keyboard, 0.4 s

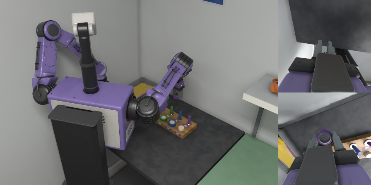R 223 1065 1496, 13 98 11, 62 1 -79, 50. L -226 991 1351, 0 100 0, 71 0 -70, 20. Base. Camera 1159, -1 57 82, 100 2 0

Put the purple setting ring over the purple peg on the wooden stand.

R> d1 r13 s64 e11 x8
